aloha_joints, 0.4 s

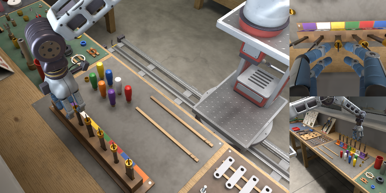R joints 15 64 55 0 61 -105, 931 -199 166, 1 0 -100, 0 100 0, 29, tips 18 -22 147, 18 22 146, -18 22 146, -18 -22 147. Torso joints 532. Camera 1086 286 786, -44 -45 -78, -72 69 0
[0.269, 1.110, 0.960, 0.002, 1.062, -1.838, 0.23, 0.018, -0.022, 0.147, 0.018, 0.022, 0.146, -0.018, 0.022, 0.146, -0.018, -0.022, 0.147, 0.532]

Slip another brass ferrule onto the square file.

[0.352, 1.009, 1.073, 0.005, 1.054, -1.760, 0.22, 0.018, -0.022, 0.147, 0.018, 0.022, 0.146, -0.018, 0.021, 0.146, -0.018, -0.021, 0.147, 0.532]
